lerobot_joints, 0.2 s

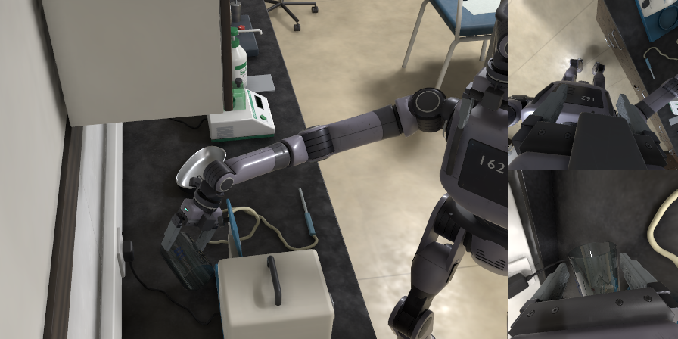R joints 59 48 -30 45 47 -67 -85, 603 -608 915, 48 -20 -86, -79 32 -52, 94. L joints 159 -7 -107 57 -19 109 -114, 276 -46 1331, 0 0 -100, 0 -100 0, 94. Torso joints 378. Camera 1410 218 2161, -60 -45 -66, -60 80 0
{"right_j1.pos": 58.7, "right_j2.pos": 48.2, "right_j3.pos": -29.9, "right_j4.pos": 44.8, "right_j5.pos": 47.2, "right_j6.pos": -67.2, "right_j7.pos": -84.8, "right_grip.pos": 100, "left_j1.pos": 158.9, "left_j2.pos": -7.1, "left_j3.pos": -107.0, "left_j4.pos": 57.3, "left_j5.pos": -19.1, "left_j6.pos": 108.5, "left_j7.pos": -114.0, "left_grip.pos": 100, "t1.pos": 378.1}

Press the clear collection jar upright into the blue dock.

{"right_j1.pos": 59.6, "right_j2.pos": 46.8, "right_j3.pos": -30.2, "right_j4.pos": 41.5, "right_j5.pos": 46.8, "right_j6.pos": -65.5, "right_j7.pos": -86.1, "right_grip.pos": 100, "left_j1.pos": 158.9, "left_j2.pos": -7.1, "left_j3.pos": -107.0, "left_j4.pos": 57.3, "left_j5.pos": -19.1, "left_j6.pos": 108.5, "left_j7.pos": -114.0, "left_grip.pos": 100, "t1.pos": 378.1}
